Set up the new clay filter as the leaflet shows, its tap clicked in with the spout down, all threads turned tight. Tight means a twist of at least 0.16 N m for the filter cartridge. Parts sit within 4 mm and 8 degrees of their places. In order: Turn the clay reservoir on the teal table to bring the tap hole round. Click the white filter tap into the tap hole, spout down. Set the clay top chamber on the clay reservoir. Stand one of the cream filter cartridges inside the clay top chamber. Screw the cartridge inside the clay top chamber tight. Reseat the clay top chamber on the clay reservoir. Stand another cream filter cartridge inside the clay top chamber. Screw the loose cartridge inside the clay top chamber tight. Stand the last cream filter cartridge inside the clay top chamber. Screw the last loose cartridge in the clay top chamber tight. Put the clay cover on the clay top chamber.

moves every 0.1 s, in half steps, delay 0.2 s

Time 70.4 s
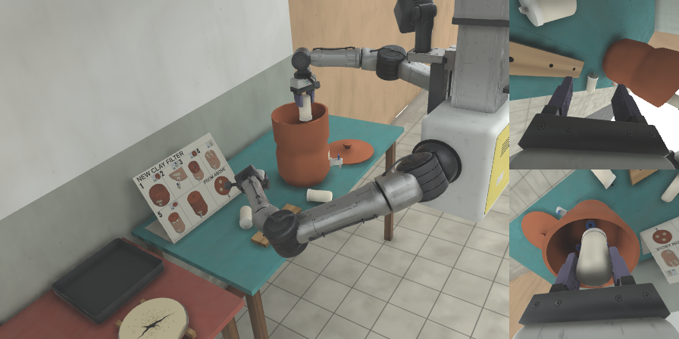C530 R530674665499600498420498440047e608635642 L477721593515571569532430564064e497686484

R500564500500474500500 L453564507478564576500
R500538500500484502500 L455560507473566572500
R500516500 L457556508471566567500e503490553
R498502500500498500500 L467546507474556556500
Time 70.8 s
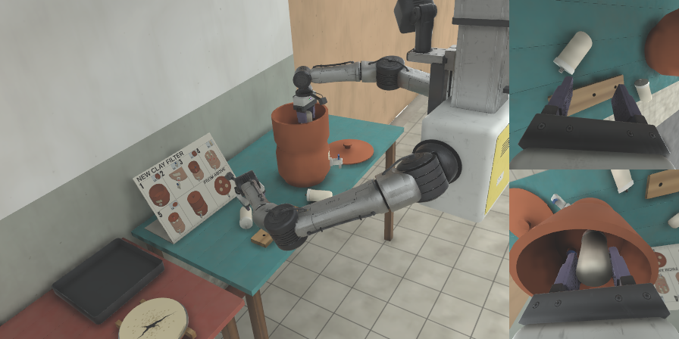C530 R530693666501600499439500421047e608645644 L466737594496583555590478539064e498687495

L476530504480538538500
L486516501488522521500
hold
hold
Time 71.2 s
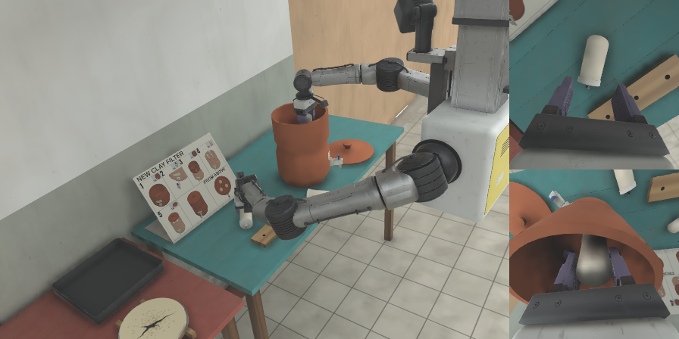C530 R530694666500600500441500419047e608646644 L460745596485588545599514507064e498686501

hold
hold
R504504502 L499512506
R506512505 L499526514
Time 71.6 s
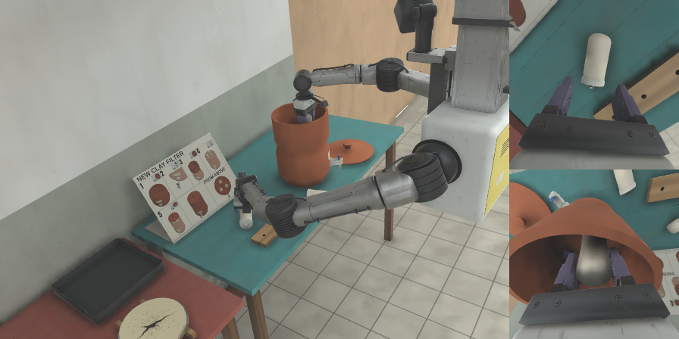C530 R530694666500600499441500419047e608646644 L459745595483588544598517503064e499686502

R506520505e504506504 L498546524500500500500
R502524502e502504500 L493558527
R500520500 L491560529
R500514500500508500500 L491552525500500500479
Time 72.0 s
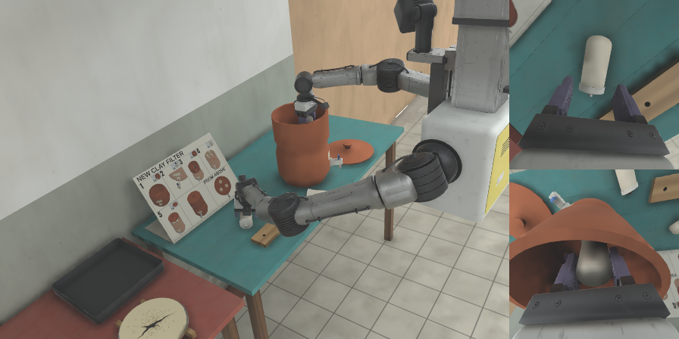C530 R531698667500600499441500420047e609647645 L458754600483588544598517503064e502690509

R500508500500550500500 L494534517
R507504507500594498500 L499522510
R507496509500622498500e500492500 L501508508
R507496509500628498500e502490500
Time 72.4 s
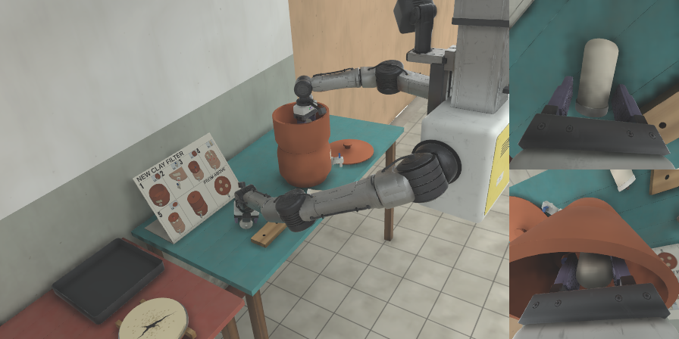C530 R530700665500600499424499434047e608648645 L457761603484588544599517503064e507693517

R507496509500628498500e502490500
R509496509500628498500e500492502
R509496511500626498500e502490500
R509496511500628498500e502490500 L504500504500500500492
